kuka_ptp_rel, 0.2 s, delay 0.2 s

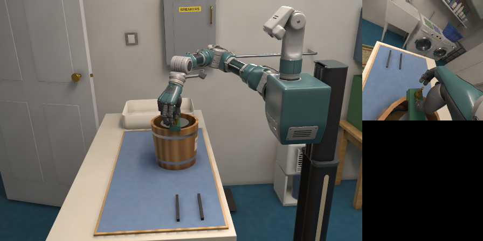R joints 111 55 -98 117 103 -57 2, 472 -71 244, 1 -1 -100, 51 86 0, 45, tips 11 17 124, 23 77 126, 6 77 125, -10 40 66, -22 39 59. Torso joints 661. Base. Camera 482 1147 729, -3 -93 -37, -100 4 -3

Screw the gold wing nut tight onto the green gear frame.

GRIP(47.2)
SET_thumb({thumb_x 1.6, thumb_y 0.5, thumb_z 0.1})
